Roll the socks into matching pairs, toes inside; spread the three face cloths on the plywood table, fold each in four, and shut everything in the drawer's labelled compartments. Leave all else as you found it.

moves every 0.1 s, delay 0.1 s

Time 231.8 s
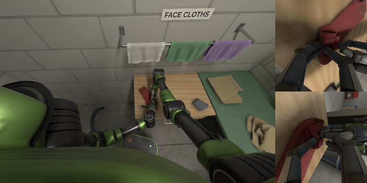C559 R532694346482555419488417446024t500479645i512522646m488519647e548628298 L530702333514586549523449583001t500513645i512495648m488494647e439653257 E514560

Ri500508502
Ri500503501
Ri500499501
Ri500496500
Ri500494500
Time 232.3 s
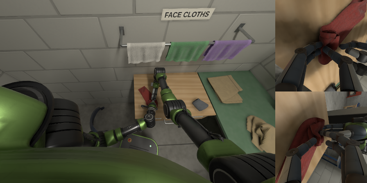C559 R533693348481557420487418444028t500479645i512530649m488519647e549628298 L530702333513586548523450583001t500513645i512495648m488494647e440653257 E514560

R501499499501500499500t500494500i500499499m500506500
R505496499504501499500t500491500i500502498m500509500 L500500500499499500500
R510493499508502498500t500492500i500502498 L500500500498499500500
R517489498513504496500 L500499500497499501500
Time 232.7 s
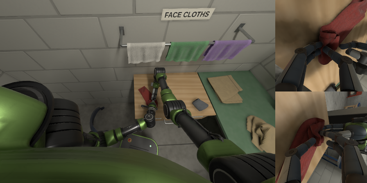C559 R533693348481558421486419443032t500475645i512527648m488523647e549629297 L530702333513587548523450583001t500513645i512495648m488494647e440653257 E514560

R521486498517505495500 L500497500496499501500
R523485497519505494500 L500495500494498502500
R523486496519505494500 L500493501492496502500t500475487i500521488m500520489
R524487495519504494500 L500489503488494502500t500480491i500517491m500516492
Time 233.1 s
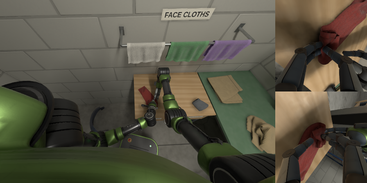C559 R538690348480570431480429433040t500471645i512528647m488528647e552637286 L530701333512588545523453585001t500513645i512495648m488494647e441653257 E514560

R524488494519503494500 L501485506484493503500t500486495i500513494m500512495
R523489494519502493500 L501482508482493503500
R521490494519502493500 L501481509481492504500t500484494i500514493m500513494
R518491494517501494500 L500483509481492503500t500486494i500513494m500512494
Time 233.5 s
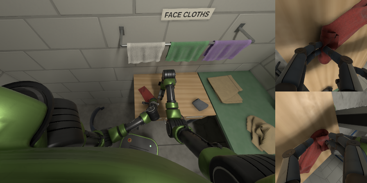C559 R546686347483585450473447420040t500471645i512528647m488528647e554645274 L530698335507594533518467593001t500513645i512495648m488494648e448654260 E514560

R516493494515501495500 L500486510481491502500t500486494
R514494494513500495500 L499489511481490501500
R513495494511500496500 L499491512481490500500
R511495495511500496500 L498492513481490500500
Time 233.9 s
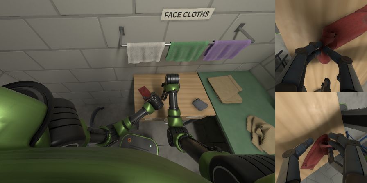C559 R553684346488594468468466411040t500471645i512528647m488528647e554649264 L530693338502599512509488599001t500512645i512495648m488494648e457653267 E514560

R510496495510500496500 L498493513481490500500
R509496495511500496500 L498494513482489500500
R508496495510500496500 L498495513482489500500
R506497495509500496500 L498497513482490499500
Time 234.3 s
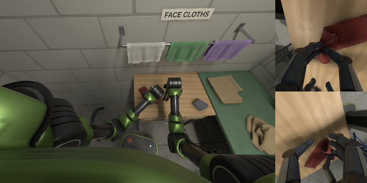C559 R557682345493598482467481408040t500471645i512528647m488528647e554651257 L529690342502599487496513599001t500512645i512495648m488494648e465651276 E514560

R505497495508500497500 L498498513482490498500
R504497496507500497500 L497500513482490497500
R504497496506500498500 L497502514481490496500
R503498497506500498500 L497503514481491495500
